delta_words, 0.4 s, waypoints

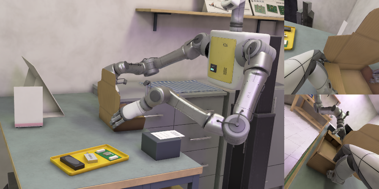R -127 487 1745, -8 97 -21, 25 -19 -95, 1, tips 16 35 133, 18 56 131, 7 49 64, -11 46 60. L -58 455 1527, -23 60 76, 86 -25 45, 102, tips 9 9 133, 24 -106 136, 7 -113 135, -12 -113 131. Base. Camera 522, 1 22 98, 100 -6 0

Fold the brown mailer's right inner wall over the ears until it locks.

R right 3 up 35 away 4 tipnear 1 ccw 1 tipright 1 open 2t500499500i500502500m500500501r500499501 L down 4 near 1 cw 2 tipright 1 close 15t501497501i500499500r500500500 B500500500
